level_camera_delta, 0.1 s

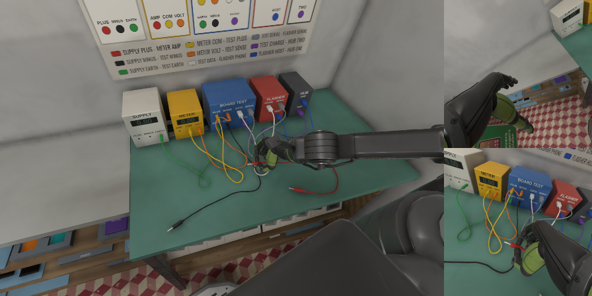R 108 515 372, -38 92 -9, -15 4 99, 0, tips 18 36 106, 20 56 108, 7 45 62, -10 43 56, -22 42 51. L -437 317 35, 0 100 0, 49 0 -87, 96, tips 15 12 123, 21 -106 124, 4 -106 125, -13 -107 122, -28 -104 102. Base. Head -29 50. Camera 576, 0 76 65, 100 0 0

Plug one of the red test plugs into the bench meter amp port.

R449492519493524491500t502512493i501488492m500500500r500501500l500500500 L499501501500500500500
